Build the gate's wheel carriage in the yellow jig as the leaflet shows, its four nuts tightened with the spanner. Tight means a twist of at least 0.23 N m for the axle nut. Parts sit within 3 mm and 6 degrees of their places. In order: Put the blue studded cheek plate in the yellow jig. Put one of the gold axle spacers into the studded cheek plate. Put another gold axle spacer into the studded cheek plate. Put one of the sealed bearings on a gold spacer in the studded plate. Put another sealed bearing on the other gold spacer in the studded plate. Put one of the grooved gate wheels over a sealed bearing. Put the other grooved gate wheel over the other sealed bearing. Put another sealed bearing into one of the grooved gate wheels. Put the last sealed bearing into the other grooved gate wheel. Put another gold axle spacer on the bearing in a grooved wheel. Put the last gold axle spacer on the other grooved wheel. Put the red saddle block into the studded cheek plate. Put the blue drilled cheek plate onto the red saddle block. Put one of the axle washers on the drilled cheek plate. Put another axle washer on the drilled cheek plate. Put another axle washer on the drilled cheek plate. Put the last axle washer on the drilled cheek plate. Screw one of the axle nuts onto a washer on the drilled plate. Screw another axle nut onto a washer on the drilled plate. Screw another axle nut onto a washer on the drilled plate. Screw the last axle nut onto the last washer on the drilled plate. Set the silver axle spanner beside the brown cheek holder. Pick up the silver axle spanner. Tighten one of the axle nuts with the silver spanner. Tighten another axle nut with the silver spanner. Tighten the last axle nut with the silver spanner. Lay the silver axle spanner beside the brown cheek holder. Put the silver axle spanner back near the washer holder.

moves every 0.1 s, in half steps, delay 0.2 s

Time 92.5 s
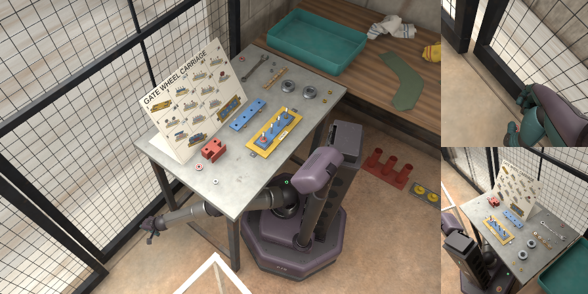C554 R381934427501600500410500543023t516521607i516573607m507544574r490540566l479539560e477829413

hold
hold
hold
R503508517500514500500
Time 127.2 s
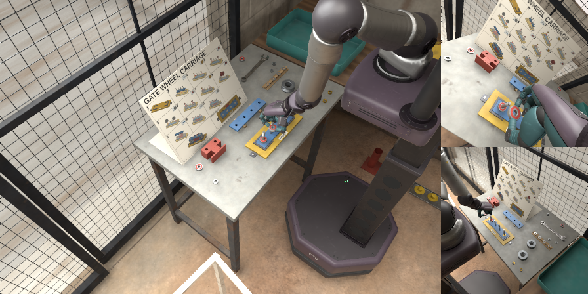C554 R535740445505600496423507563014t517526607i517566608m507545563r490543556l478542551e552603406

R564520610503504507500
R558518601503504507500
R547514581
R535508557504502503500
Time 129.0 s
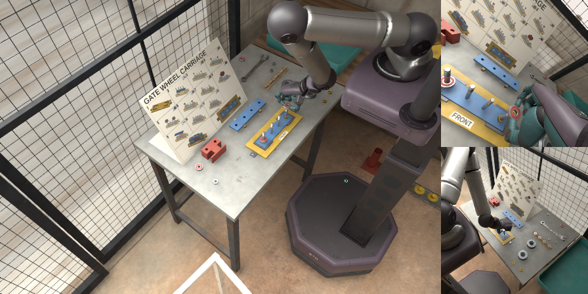C554 R552750477500600500425500566014t517526607i517566608m507545563r490543556l478542551e535626436

Rt501504499i501496499
R502500500t500499500i500501500
R502494500t500496500i500503500e502496498
R502486500t499494500i499505500e505488497
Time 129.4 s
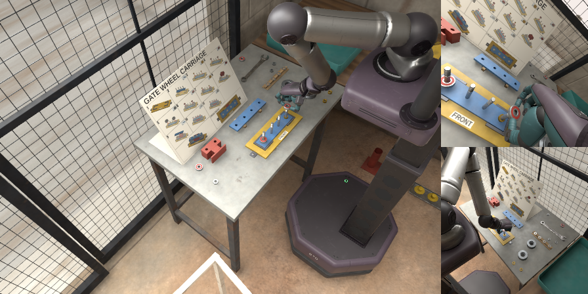C554 R552751477500600500425500566014t517526607i517566608m507545563r490543556l478542551e535627436

R504478501t499493501i499507500m500499505r500498504l501498502e505478493
R504476499t500504500i500495500m500499512r500497510l501497509e507478493
Rt501511500i500495500e505484497
Rt501508499i500497499r500499506
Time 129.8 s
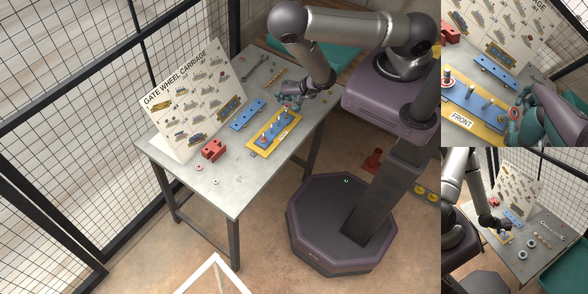C554 R552750477500600500425500566023t516520607i517571608m507545564r490543556l478541552e535625435

Rt501503498i501497498m500500501r500500501l500501500
Rt500499500i500495500r500500501l500501500
Ri500496501
Rt500502501i500497501l500500501
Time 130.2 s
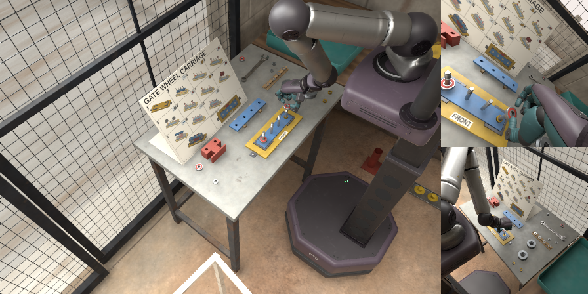C554 R552748477500600500425500566012t517529606i517567607m507544574r490540566l479539560e536623435

Rt500503500
Rt501506497i501494497m500500499r500500498l500500499
Rt500502500i500499500m500500501r500500499l501500500
Rt501503498i501496498m499500500r500500499l501500499
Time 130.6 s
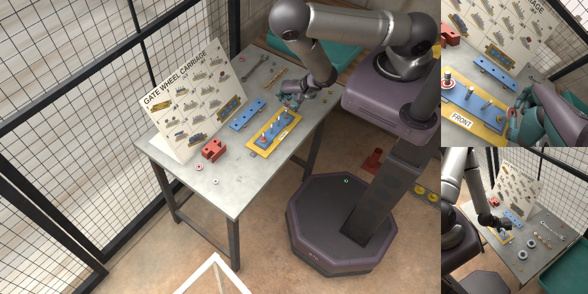C554 R552748477500600500425500566008t517530607i518562608m507543574r490540566l478539560e536623435

Rt500499501i500503501m499500501r500500501l500500501
hold
R504500501
hold
Rl501500500
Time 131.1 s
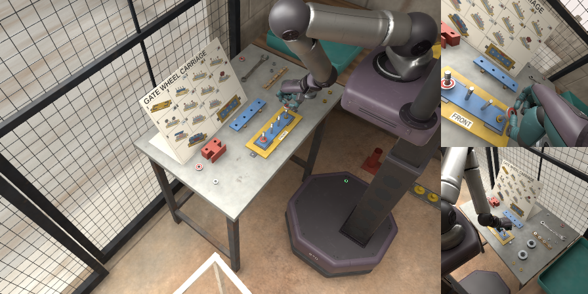C554 R552748477500600500425500566005t518532606i519561607m506543574r490540566l478539560e536623435

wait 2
R504502501
R504506501
R502510500498498502500
R502512500
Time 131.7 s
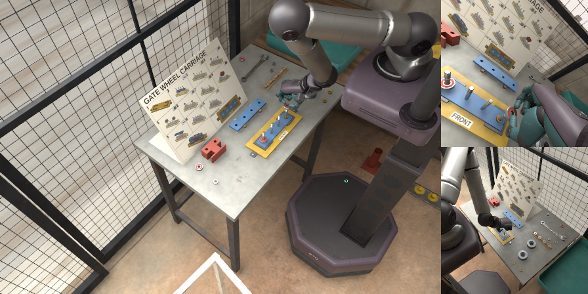C554 R553748477500600500425500566006t518532606i518562607m506543574r490540566l479539560e535624435

R502512500
R504514499500500500500i499500501
R504516499t500500501
R504518499
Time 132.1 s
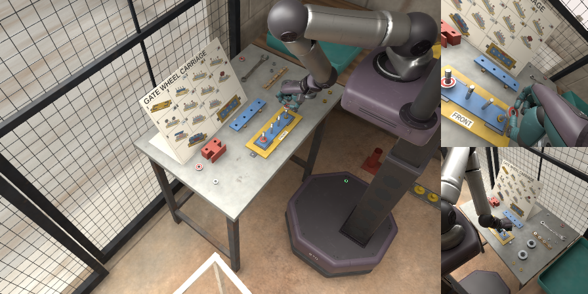C554 R552749477500600499424500565006t518532606i519562607m506543574r490540566l479539560e535625436

R504522501t500501501i500500501l500500499
R502524500t500504500i500497500m500500498r500500498l500500498
R502524500t501506499i501495499m501500497r500500497l500500497
R502526500m501500497r500500497
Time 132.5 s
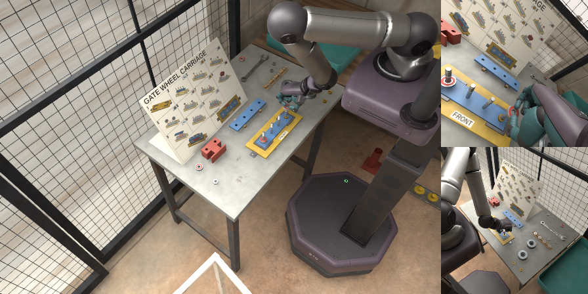C554 R552751477499600500424500565005t517533605i518561606m506543574r490540566l479539560e535627436

R504526499t501502501i500498501m500500497r500500497l501500497e495528495
R502526498t501500502i500500502m500500497r500500497e495530491
R502528498t500499503i499501503m500500497r500500497l500500498
R502530498i499502503m500500497l500500498
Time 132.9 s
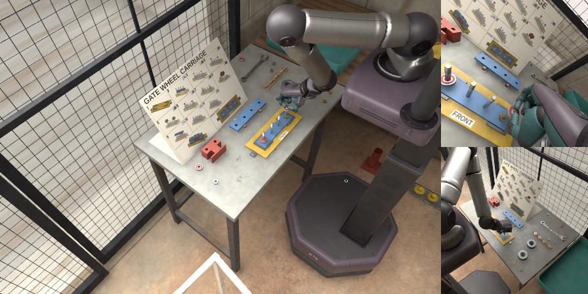C554 R552753477499600500424499565000t517536603i519558604m507543571r490540563l479539557e534629437

R502530498t500498503m500501498r500501499l500501499
R502528500i499503503m500501500r500501500l500501500
R502528500t501497503m500500502r500501502l500500501
R502528500m500500503l500499502
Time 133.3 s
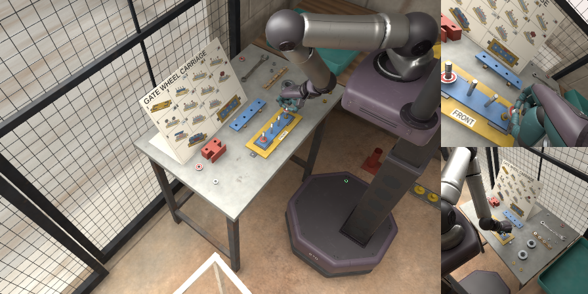C554 R552755477499600500424499565000t517537602i519558604m506544567r490540560l479540554e534632436

R502528500m500500503r500500502
R502528498t500497504m500500503r500500502l500500502
R502528498
R502532498
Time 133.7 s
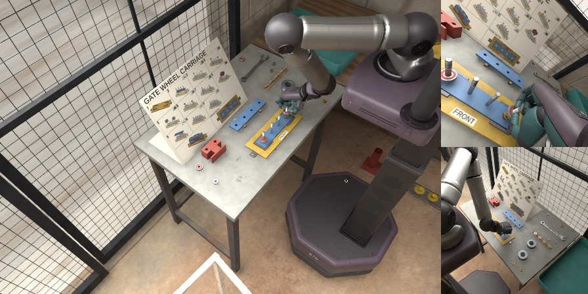C554 R552757477499600500424499565000t517536602i519558604m507544569r490541562l478539556e533635436

R500500502500500500500t500499504i499501504
Rt501501503i500499503m500500497r500500497l501500498
R502500500
Rt501503501i500498501m500500497l501501498
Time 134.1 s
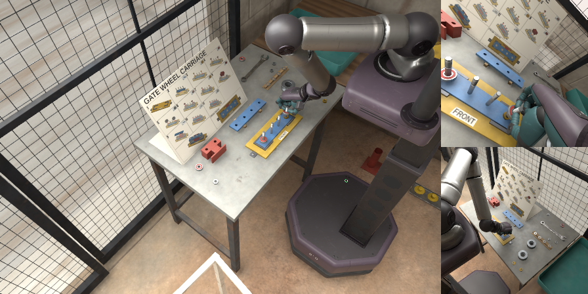C554 R552758477499600500424499565000t517536602i519559603m507544571r490541563l478540557e533635436

R502504500m500500497r499500497l500501498
Rt500503500m500500497l500500498
Rm500500497r500501497l500500498
R502508500498500498500t500501500i500499500m500501498r500501498l500501498
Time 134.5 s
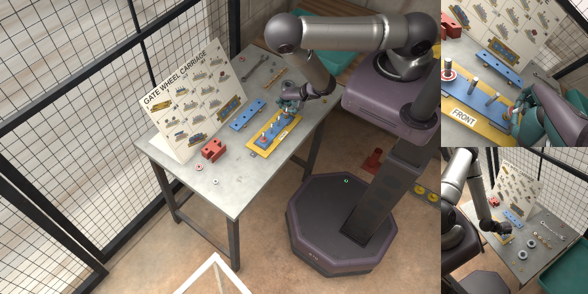C554 R552757477499600500424499565000t517537604i519558605m507544568r490541560l479541555e533635436

R502512500t501500501i500500501r500501499l500501499
R502518498i500501501m500500502r500500501l500500501
R502522498t500500502m500499503r500500503l501499502
R502526498t500499502i499502502m500499504r500499504l501499503
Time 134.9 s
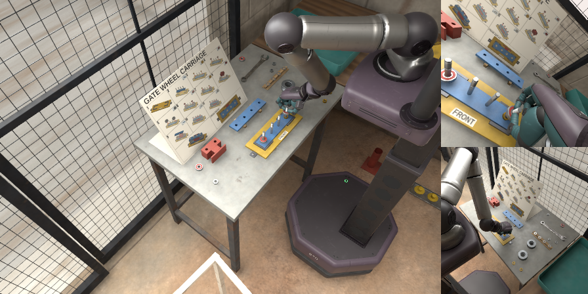C554 R552757477499600500424499565000t517536604i519557605m507544565r490542557l478541552e533634437

R502528498m500500503l501499503
R502530500m500500503r500499503
R502532500i499501503m500500503l500499502
R502530500501500496500r500500502
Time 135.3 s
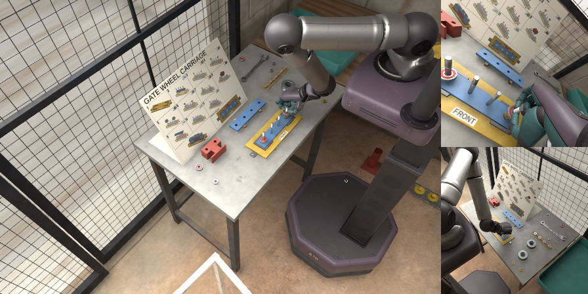C554 R552758477499600500424499565000t517537603i519558604m507543568r490541561l479540555e533636437

R502530500t500498503
R502528498i499502503m500500501l500500501
R502530500r500500501
R502530500
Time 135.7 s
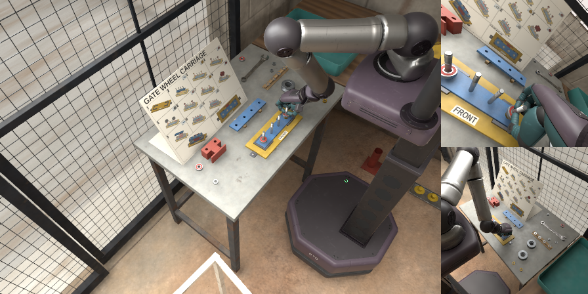C554 R552761477500600500424500565000t517537603i519558605m507543571r490540563l479539557e533638437

R502530500
R502532498m500500501
R502536498
R502540498
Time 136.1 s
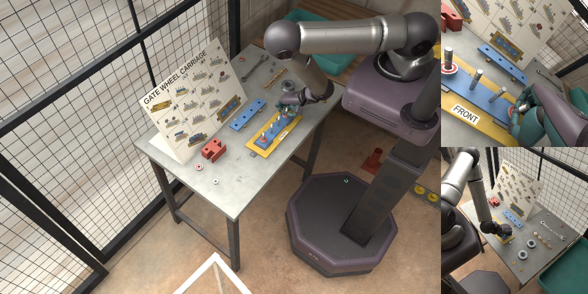C554 R552763477500600500424500565000t517537603i519558604m507543572r490540564l478539558e533640437

R500544498i499501504
R500500502498500498500t501500503i500499504m500500499r500500499l501500499
R499502504500500500500t501501503i500497504m500500497r500500497l501501497
hold
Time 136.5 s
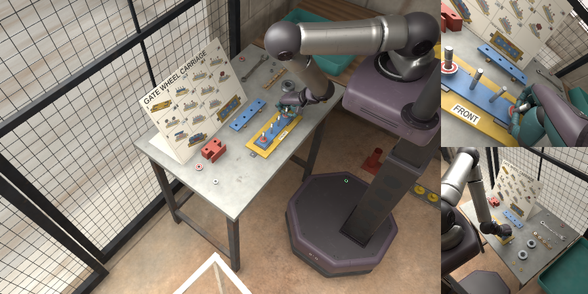C554 R553763477499600501425499566000t517537601i519559602m507543572r490540564l478539558e533641437

Rt501503501m500500497r500500497
Rm500500497r500500497l500500498
hold
R500500500t501502500
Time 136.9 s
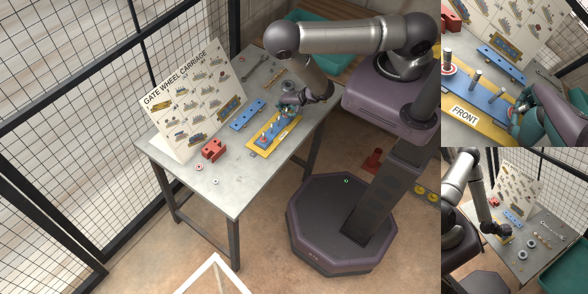C554 R552763477499600501425498566000t517536604i519557605m507543569r490541561l479540555e533640437

R500476500t500501500i500499500m500500501r500500501l500500501
R505450505t500499500i500501500m500500502
R522434526t500497499i500503499e503442517
R542438550t500494499i500506499r500500501e504464545
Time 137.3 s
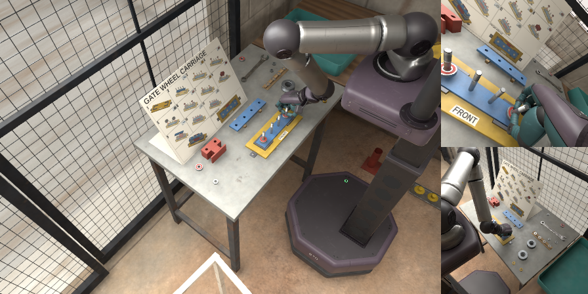C554 R552762477499600501425499566000t517535605i519557606m507543567r490540559l479540554e533639437

R557464579t500493501i499507501m500500503r500500502l500500502e501500577
R560490602498500498500m500500504l501499503e503524600
R547504618i499503502r500500502e508530607
R527508624i499502501m499500502r500500502l500499502e515524602
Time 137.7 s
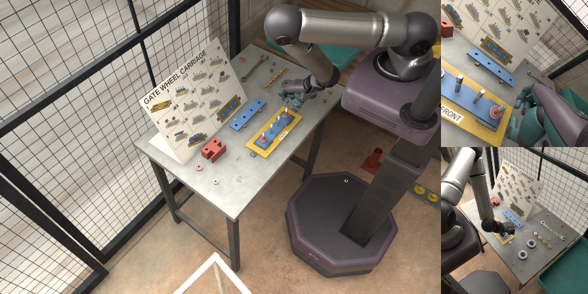C554 R556753483499600501424499566007t517531604i519562605m507543569r490540561l478540555e533632444

R509508627t500500501m499500502r500500502l500500502e519512592
R495508625r500500502e521506581
R489506614r500500502e521502568
R488504595e517498554
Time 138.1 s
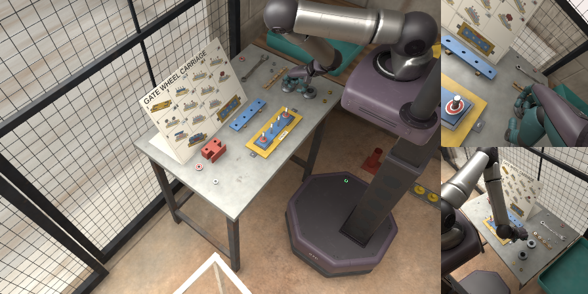C554 R563753505500600500424500565012t517527606i517566607m506543573r491540564l479539558e535636462

R494502560500500498500e511496532
Re506502513
R501498506
hold
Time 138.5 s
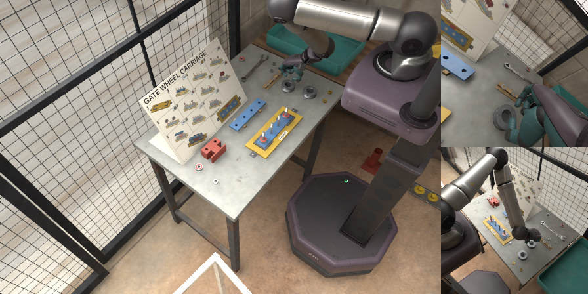C554 R561754521500600500424500565013t517527607i517567607m506543574r491540566l479539559e539636472

hold
hold
Rt500499501i500502503m500500501
Rt501492510i499510512m500501513
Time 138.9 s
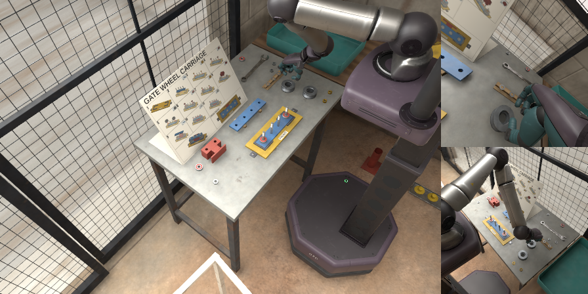C554 R560754523501600500424501565013t517527607i517567607m506543574r491540566l479539559e539636472

Rt500478517i500523517m499517536
Rt499468515i503533513m499541547
Rt500469506i506527504m501555534
Rt498482500m501540515
Rt498492499i504504499m501527502
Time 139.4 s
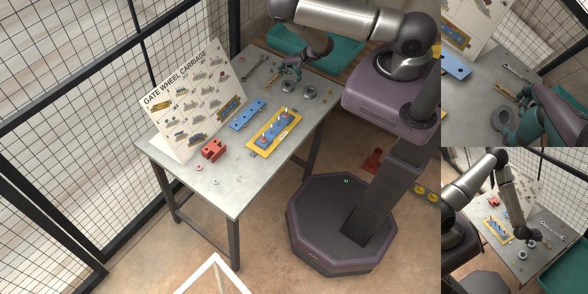C554 R560754523501600500424501565039t518513621i517585623m505550601r491540566l479539559e539636472

hold
Rt499501500i502501499m500502499
R502514500500500502500t500513501i501488500m500489499
R502536498t500514501i500487501
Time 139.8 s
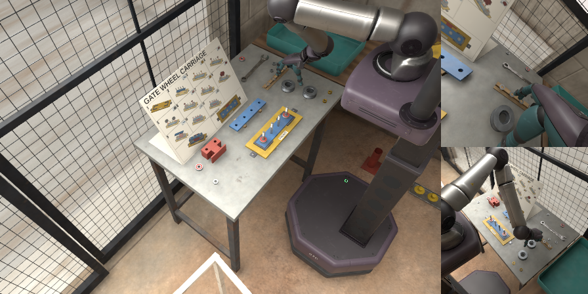C554 R560754523501600500424501565096t515488623i523605625m506604626r491540566l479539559e539636472

R502550498t500507500i500494500m500495500
R502548498500500502500t500501500i500499500m500499500
R500538498t500507500i500495500m500495500r499500499
R502528498t500502500i500499500m500499500r499500500
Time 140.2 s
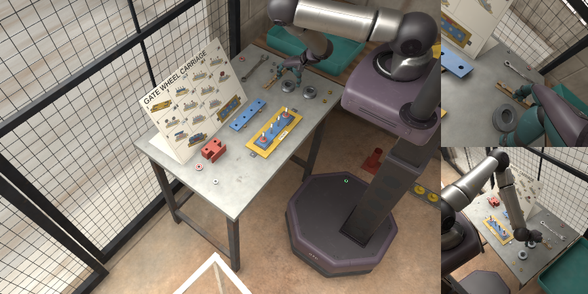C554 R560758523500600500424500565079t515500624i524593625m506595625r491540566l479539559e539640473

R502518498t500510500i500496500m500496500
R502510500t500505500i500494500m500494500r500500501
R502504500t500512500i500488500m500488500
Rt500511500i500488500m501488500
